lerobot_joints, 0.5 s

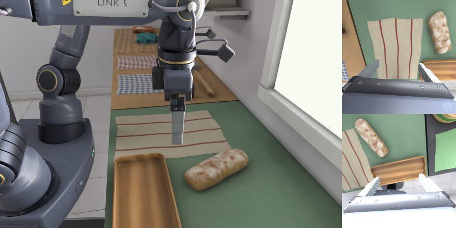R joints -6 15 13 87 -22 86 22, 439 -195 271, 0 1 -100, 0 -100 -1, 110. L joints -15 24 -1 83 -19 78 19, 484 167 225, 0 1 -100, 0 -100 -1, 110. Torso joints 439. Base. Camera 410 -648 538, 4 87 -48, 100 -4 1
{"right_j1.pos": -5.5, "right_j2.pos": 15.3, "right_j3.pos": 13.5, "right_j4.pos": 86.5, "right_j5.pos": -22.5, "right_j6.pos": 85.7, "right_j7.pos": 21.9, "right_grip.pos": 100, "left_j1.pos": -15.4, "left_j2.pos": 24.3, "left_j3.pos": -1.3, "left_j4.pos": 83.4, "left_j5.pos": -19.4, "left_j6.pos": 78.2, "left_j7.pos": 19.2, "left_grip.pos": 100, "t1.pos": 438.9, "forward.pos": 0.0, "left.pos": 0.0, "turn_left.pos": 0.0}

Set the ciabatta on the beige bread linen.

{"right_j1.pos": -5.3, "right_j2.pos": 15.1, "right_j3.pos": 13.4, "right_j4.pos": 86.7, "right_j5.pos": -22.4, "right_j6.pos": 85.6, "right_j7.pos": 21.6, "right_grip.pos": 100, "left_j1.pos": -15.6, "left_j2.pos": 24.3, "left_j3.pos": -1.2, "left_j4.pos": 83.4, "left_j5.pos": -19.5, "left_j6.pos": 78.2, "left_j7.pos": 19.5, "left_grip.pos": 100, "t1.pos": 438.9, "forward.pos": -2.1, "left.pos": 77.0, "turn_left.pos": 7.1}
